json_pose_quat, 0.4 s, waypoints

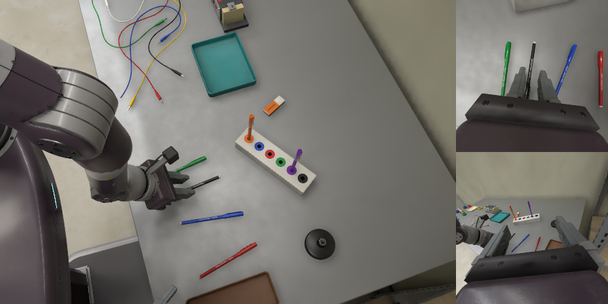R 312 -149 1065, 78 60 -18, 60 -80 -5, 94. L 336 127 862, 56 7 -82, 14 -99 1, 28. Camera 364 -160 1721, 10 37 -92, 96 -26 0
{"right": {"position": [0.312, -0.149, 1.065], "rotation": [0.221, -0.732, -0.231, -0.602], "gripper": 0.094}, "left": {"position": [0.336, 0.127, 0.862], "rotation": [0.014, -0.952, -0.068, -0.297], "gripper": 0.028}}

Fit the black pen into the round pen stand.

{"right": {"position": [0.313, -0.149, 1.065], "rotation": [0.220, -0.732, -0.231, -0.602]}, "left": {"position": [0.343, 0.132, 0.842], "rotation": [0.018, -0.952, -0.070, -0.299]}}
